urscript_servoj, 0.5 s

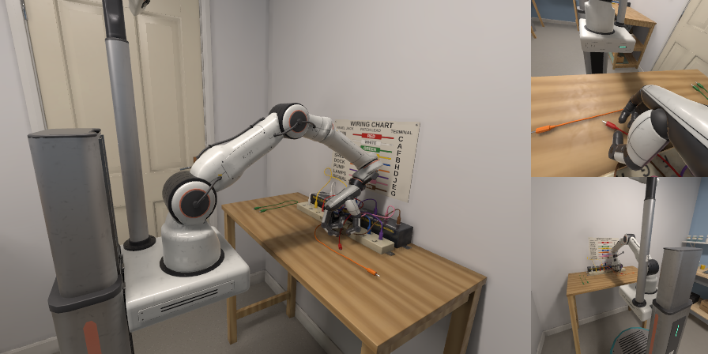R joints 0 51 68 -139 -116 81, 600 -38 36, -8 -37 -92, -80 57 -16, 8, tips 24 46 154, 25 89 157, 9 62 105, -14 57 94, -30 56 84. Torso joints 556. Base. Camera -81 -642 472, 48 84 -24, 87 -50 1
servoj([0.0048, 0.8966, 1.1790, -2.4241, -2.0201, 1.4221])
rq_move(240)
set_thumb([0.024, 0.046, 0.154])
set_index([0.025, 0.089, 0.157])
set_middle([0.009, 0.062, 0.105])
set_ring([-0.014, 0.057, 0.094])
set_little([-0.030, 0.056, 0.084])
set_torso([0.556])
set_base([0.000, 0.000, 0.0000])

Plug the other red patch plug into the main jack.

servoj([-0.1151, 1.0473, 1.0190, -2.4309, -2.3002, 1.5451])
set_ring([-0.014, 0.057, 0.093])
